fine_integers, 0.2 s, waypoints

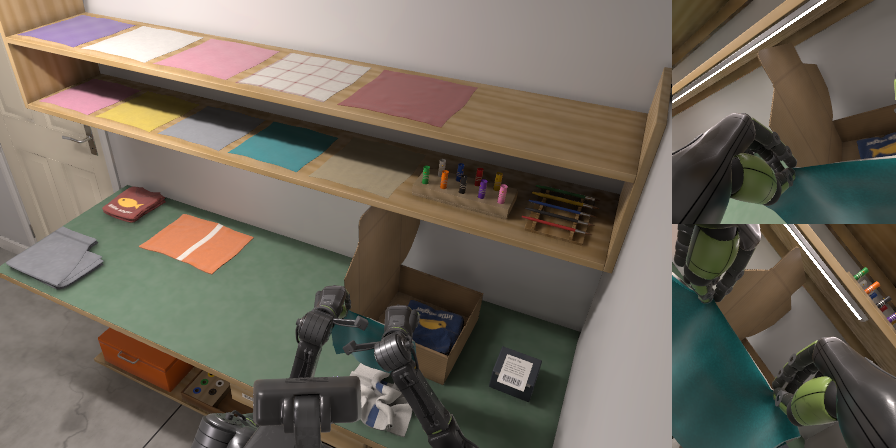R 544 40 327, 52 -1 -85, 79 37 48, 0, tips 17 47 121, 22 58 125, 4 57 124, -13 54 121, -28 56 109. L 540 193 332, 53 -1 -85, -80 -36 -49, 0, tips 15 -43 122, 22 -56 126, 3 -54 125, -12 -50 122, -27 -52 110. Base. Camera -438 -295 1384, 72 38 -58, 47 -88 0
54369,4013,32720,14875,21976,4065,0,1680,4720,12130,2203,5834,12507,387,5664,12376,-1275,5377,12134,-2761,5591,10894,54036,19256,33155,-22731,15707,-6618,0,1526,-4294,12232,2220,-5588,12566,349,-5361,12461,-1222,-4962,12195,-2736,-5182,10962,0,0,0

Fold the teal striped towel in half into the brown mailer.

54372,4076,32706,14873,21974,4047,0,1718,5771,11647,2084,4827,12127,430,5540,12278,-1276,5371,12136,-2759,5587,10895,54038,19337,33153,-22755,15710,-6648,0,1709,-5709,11625,2052,-4352,12078,418,-5069,12342,-1223,-4954,12195,-2729,-5178,10962,3,-3406,-3
